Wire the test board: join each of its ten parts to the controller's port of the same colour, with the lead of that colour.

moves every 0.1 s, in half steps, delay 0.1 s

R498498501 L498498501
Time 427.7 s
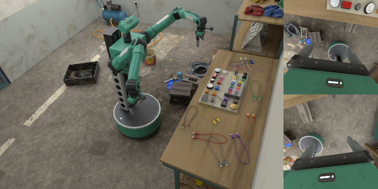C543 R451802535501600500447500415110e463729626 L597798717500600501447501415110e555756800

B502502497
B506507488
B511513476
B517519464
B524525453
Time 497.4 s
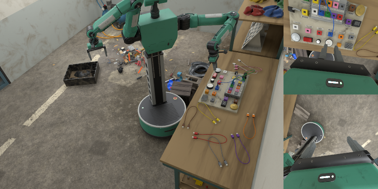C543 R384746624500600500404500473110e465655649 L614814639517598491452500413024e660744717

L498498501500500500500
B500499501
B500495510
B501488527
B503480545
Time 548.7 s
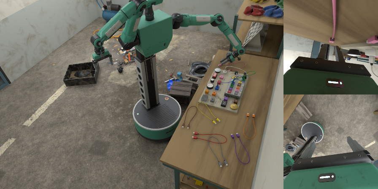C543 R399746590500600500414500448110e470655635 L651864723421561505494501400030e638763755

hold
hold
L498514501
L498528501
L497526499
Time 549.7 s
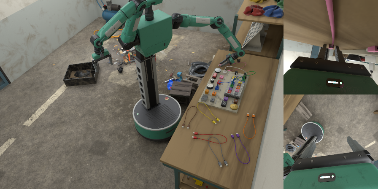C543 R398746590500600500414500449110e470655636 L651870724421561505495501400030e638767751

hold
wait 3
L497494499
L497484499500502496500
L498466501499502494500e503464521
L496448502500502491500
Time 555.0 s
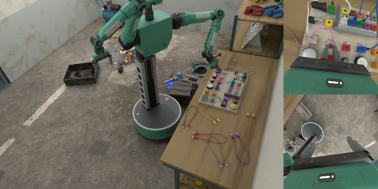C543 R398746590500600500414500449110e471655636 L636851672554579470451500413015e640753756

L497496499
hold
hold
L498498501
hold
L498508501
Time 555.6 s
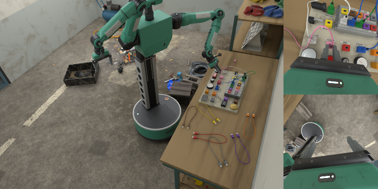C543 R398746590500600500414500448110e471655636 L636851672554578470451500413015e640753756

L498524501
L503528496
L510516493
L515502490
L513498494
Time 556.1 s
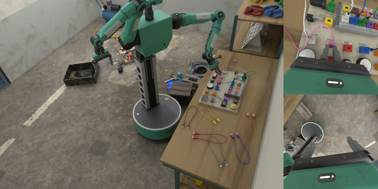C543 R398746590500600500414500449110e471655636 L637856671554578470451500413015e640755753

L507498497
hold
L497504499
L496512502
L496512502
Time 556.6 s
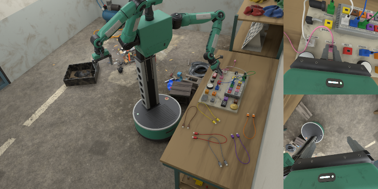C543 R398746590500600500414500449110e471655636 L640856670554578470451500413015e640755753

L498508501
hold
hold
L498510501
L498516501
L498520501
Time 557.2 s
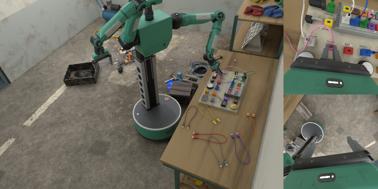C543 R398746590500600500414500448110e471655636 L639858670555578470451500413015e640755752

L498522501
L498520501
hold
hold
hold
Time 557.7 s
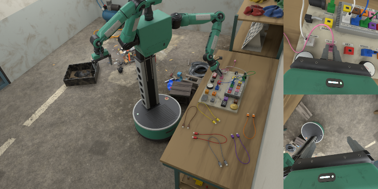C543 R398747590500600500414500448110e471655635 L639859670556577470452500412015e640756751

L498510501
L498500501503502505510
L498498501502502504509
hold
hold
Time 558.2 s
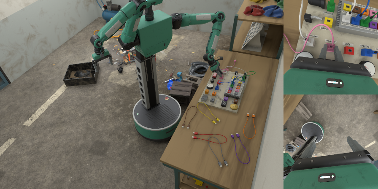C543 R399746589500600500414500449110e471655636 L640859670554578470451501413025e640756751

hold
L496494502
L495492503
L489484505
L483470510
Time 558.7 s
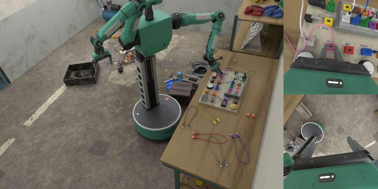C543 R398746590500600500414500449110e471655636 L639858670554579470451500413024e640756752

L476442514e497476526
L474414515502500504500e491468542
L478386510510500515500e486458560
L486372507518504529500e482456569
L490380503525514539500e483464557
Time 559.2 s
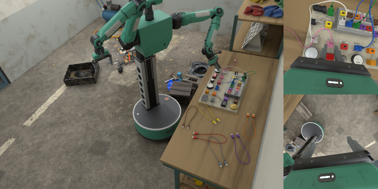C543 R398746590500600500414500448110e471655636 L634840673550582472451501413024e638749763

L492398502528524544500
L495432503531540541500
L497466504530552535503
L502488504530558530500
L506494508532558525500
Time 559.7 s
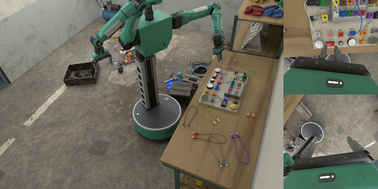C543 R398746590500600500414500449110e471655636 L633819674513598488429501430025e635743771

L524500526532560520500
L544506550531560514500
L567512576527550509500
L582514594520540504500
L591518603514534502500
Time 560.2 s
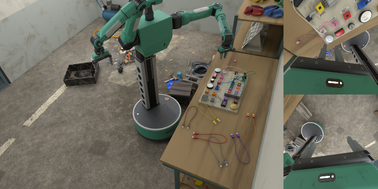C543 R398746590500600500414500448110e471655636 L643820684496599514403500475027e637742767

L591518603512530501503
L590518601511530499500
L591518598512530497500
L592518600513530496500
L589522599513528496500
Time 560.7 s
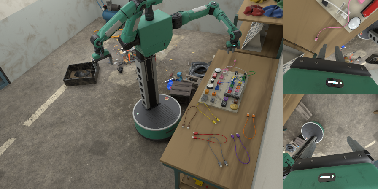C543 R398746590500600500414500449110e470655635 L667825710500597526400499503030e632744778

L582540594522528494500
L574564580531530492500
Re502502499 L549592552543528488500e536506423
L527610525552524484500
L512604503550518480500e543536371
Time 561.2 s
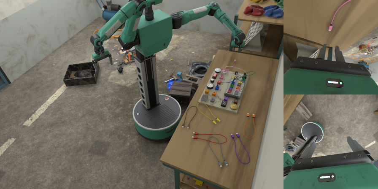C543 R398746590500600500414500449110e470655635 L687840733512587547404498528030e634745774

L499596498544514481500e527558385
L495576498532512484500e513562412
L495558498523508489500e505552431
L496530500513504494500e503536459
Le501516484
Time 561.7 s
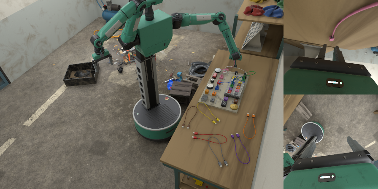C543 R399746590500600500414500448110e470655635 L689863733530563572408499540030e641758747

L497498499
hold
hold
hold
L500508500500496500500
L503518501500492500500
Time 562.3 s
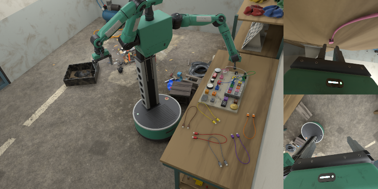C543 R398746590500600500414500449110e471655636 L689864733532561573409499540030e641759746

L501520502500492500500
L498514501
hold
hold
L498496501499500498485
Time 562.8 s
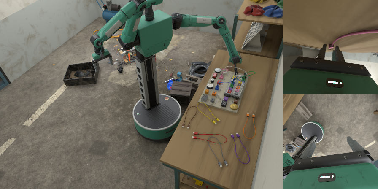C543 R398746590500600500414500448110e471655636 L689869733528561574407499536030e640763742

hold
L498498501
hold
hold
L498502501
L498506501
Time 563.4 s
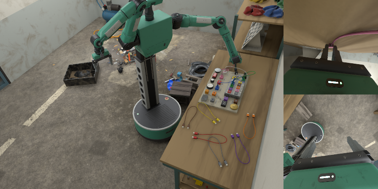C543 R398746590500600500414500449110e471655636 L690868733528561574407500536016e640763742

L498506501
L498504501500500500492
L498502501500500500492
L496502502500500500492
hold
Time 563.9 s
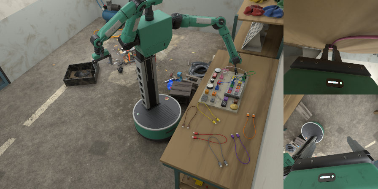C543 R398746590500600500414500449110e471655636 L690869733528561574407500536015e640764741

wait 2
L496482502493500503500
L496458502485498505500
L500426504478494506500
L497402504473492508500
L497382504466490512500
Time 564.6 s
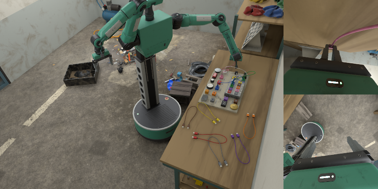C543 R399746590500600500414500448110e471655636 L690862733525568569406500535015e640757751

L497372504462488514500
L496370495461486512500
L491374482460484510500
L482396449460476508500
L470422414461466507500
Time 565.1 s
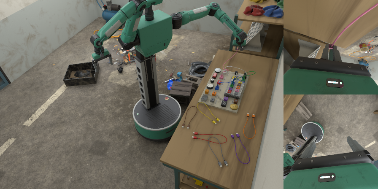C543 R398746590500600500414500449110e470655636 L689830732511589543403500524015e632745778

L464456387469462504500
L460482375474462501500
L457494372476462500500e526494448
L457496372477460498500e525492446
L458496374476460496500e522496445
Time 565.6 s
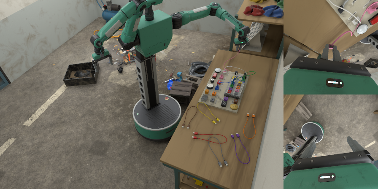C543 R399746590500600500414500448110e471655635 L680820703498598518400500491015e635744772

L457498372477462493500e522502443
L459496371479462492500e520500440
L459496371479462492500e517500434
L459496371480460490500e517500430
L459496371479460488500e515500424
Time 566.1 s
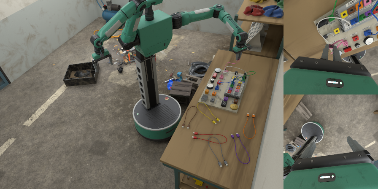C543 R398746590500600500414500448110e471655636 L670820669502600498410500456015e640743757

L459496371480462485500
L459496371481462484500
L458500370481460484500
L460508375482462482500
L469542397478466473500
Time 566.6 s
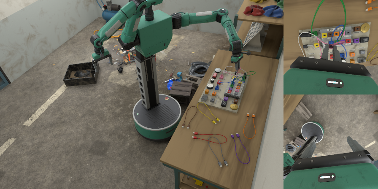C543 R398746590500600500414500449110e471655636 L659820634518597484432501427015e643744734

L477578424475470466500e491536420
L486596462476480465500e490544447
L494590487480488467500
L499574503484494476500
L500554504490496483500
